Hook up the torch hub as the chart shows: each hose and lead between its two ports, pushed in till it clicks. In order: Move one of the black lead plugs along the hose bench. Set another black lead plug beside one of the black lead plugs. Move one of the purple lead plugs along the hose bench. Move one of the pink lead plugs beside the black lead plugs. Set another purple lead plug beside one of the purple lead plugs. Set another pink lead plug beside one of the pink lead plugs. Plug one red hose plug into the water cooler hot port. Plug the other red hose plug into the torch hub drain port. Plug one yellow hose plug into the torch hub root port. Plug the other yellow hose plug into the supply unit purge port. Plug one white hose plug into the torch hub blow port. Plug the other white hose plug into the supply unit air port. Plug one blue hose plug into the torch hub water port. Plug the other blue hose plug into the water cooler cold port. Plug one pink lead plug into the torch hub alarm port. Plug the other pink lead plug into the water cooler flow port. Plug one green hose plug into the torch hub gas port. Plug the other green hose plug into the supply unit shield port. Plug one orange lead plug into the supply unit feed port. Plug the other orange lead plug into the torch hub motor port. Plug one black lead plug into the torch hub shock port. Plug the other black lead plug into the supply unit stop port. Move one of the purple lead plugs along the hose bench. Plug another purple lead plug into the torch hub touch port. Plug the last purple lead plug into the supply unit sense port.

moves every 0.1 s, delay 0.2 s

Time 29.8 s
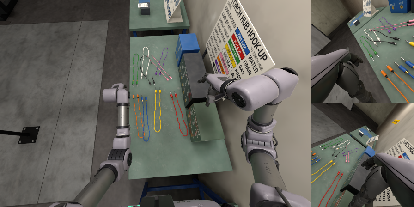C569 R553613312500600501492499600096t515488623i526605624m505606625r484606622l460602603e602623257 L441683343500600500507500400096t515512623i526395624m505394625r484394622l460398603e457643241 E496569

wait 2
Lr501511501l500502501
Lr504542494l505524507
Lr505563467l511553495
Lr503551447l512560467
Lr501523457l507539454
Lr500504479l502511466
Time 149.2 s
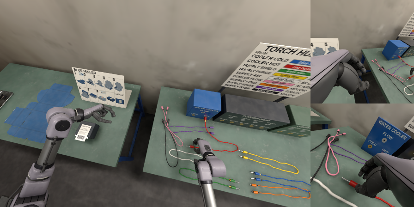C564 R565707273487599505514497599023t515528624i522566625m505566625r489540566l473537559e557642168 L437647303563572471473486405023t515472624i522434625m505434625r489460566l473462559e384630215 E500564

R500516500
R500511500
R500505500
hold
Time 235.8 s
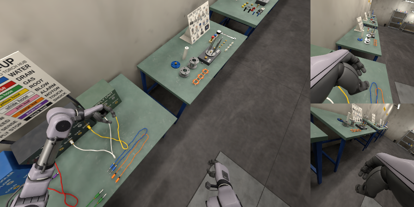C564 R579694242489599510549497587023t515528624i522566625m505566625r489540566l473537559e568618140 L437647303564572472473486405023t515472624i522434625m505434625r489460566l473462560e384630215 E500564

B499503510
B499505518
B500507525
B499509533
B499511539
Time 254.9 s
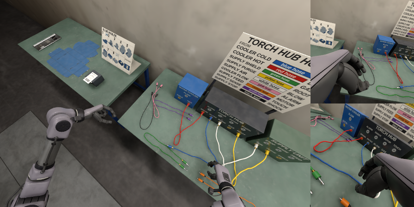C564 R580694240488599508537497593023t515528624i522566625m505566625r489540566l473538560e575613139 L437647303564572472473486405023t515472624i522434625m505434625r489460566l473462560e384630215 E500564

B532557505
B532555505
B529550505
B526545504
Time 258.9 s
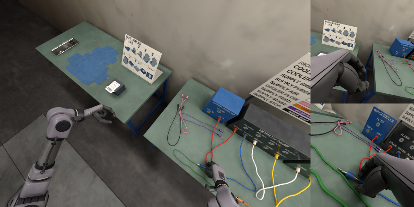C564 R583713239488599508540497592022t515528624i522565626m505565625r489540566l473538559e574622145 L437647303564572472473486405023t515472624i522434625m505434625r489460566l473462560e384630215 E500564

R490501505
R486501506
R487501506
R492501503
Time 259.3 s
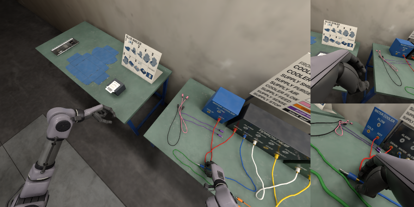C564 R581713240489599509540497592022t515528624i522565626m505565625r489540566l473538559e569624146 L437647303564572472473486405023t515472624i522434625m505434625r489460566l473462560e384630215 E500564

R497501501
hold
hold
Rt500502500i500496499m500499500
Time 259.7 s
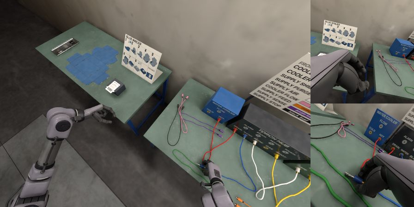C564 R578713242489599508540497592022t515529624i522565626m505565625r489540566l473538559e566625146 L437647303564572472473486405023t515472624i522434625m505434625r489460566l473462560e384630215 E500564

Rt500506500i499493499m500496500
hold
Rt500506500i500496500m500496500
Rt501500500i500501500m500496500
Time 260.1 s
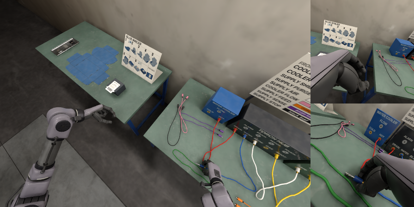C564 R578713242488599509540497592015t515532625i522560625m505562625r489540566l473538559e566625146 L437647303564572472473486405023t515472624i522434625m505434625r489460566l473462560e384630215 E500564

Rm500496500
Rm500495500
Rm500496500
R500502499m500495500
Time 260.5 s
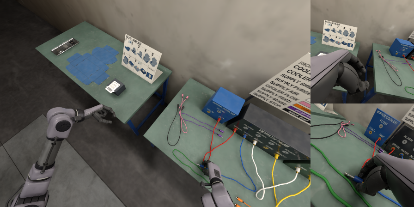C564 R578713242488599509540497592013t515531625i522561625m505558625r489540566l473538559e566625146 L437647303564572472473486405023t515472624i522434625m505434625r489460566l473462560e384630215 E500564

Rt500511497i500496499m500497498
Rt502525491i499489496m500491495r500500498l500500498
Rt504537483i499483493m500485491r500500497
Rt505536482i499482493m500483491l500500497
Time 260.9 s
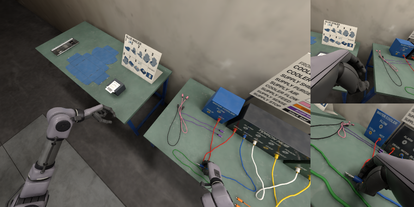C564 R578713242489599509539496592009t515535624i522560625m505557625r489540565l473538558e566625146 L437647303564572472473486405023t515472624i522434625m505434625r489460566l473462560e384630215 E500564

Rr500500497
Rr500500497l500500498
Rt505535482i498481492l500500498
R500500499t504532484i499483493r500500497l500500498
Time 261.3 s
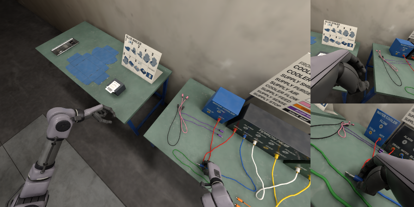C564 R578713242489599509539496592008t515536624i522560625m505557625r489540561l473538556e566625146 L437647303564572472473486405023t515472624i522434625m505434625r489460566l473462560e384630215 E500564

R500491500t503527488i499485494m500486493l500501498
R500479502500501500500t503524491i499487496m500488495r500501497l500501498
R501463508499503500500t502521492i499488496m500489495l500501498
R500453517499505501500t502519493i499489496m500490495r500501498l500501498
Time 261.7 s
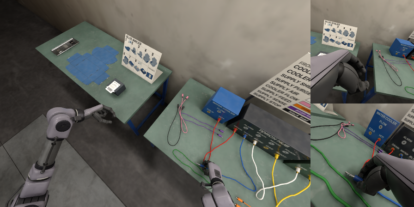C564 R578707242489599508541497591008t515536624i522560625m505557625r488541558l473539553e566623145 L437647303564572472473486405023t515472624i522434625m505434625r489460566l473462560e384630215 E500564

R500457530498508501500i499490497m500490496r500501499
R499466541497512502500t502518494r500501499l500501499
R499480547496516502500t502517494i499491497m500491496r500502499l500501499
R501489546495518503500
